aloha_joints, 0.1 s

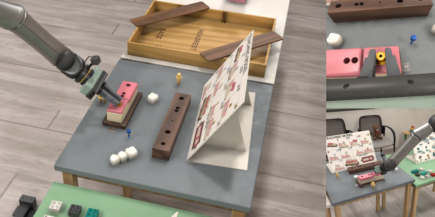R joints 48 32 -5 112 -89 39 -47, 277 -543 865, -25 -76 -60, -95 31 0, 16. Torso joints 414. Base. Camera -1187 -549 1979, 78 -8 -62, -8 -100 3
[0.833, 0.557, -0.091, 1.956, -1.552, 0.687, -0.827, 0.14, 0.414, 0.000, 0.000, 0.000]

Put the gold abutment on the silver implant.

[0.832, 0.560, -0.091, 1.957, -1.556, 0.687, -0.821, 0.24, 0.414, 0.000, 0.000, 0.000]
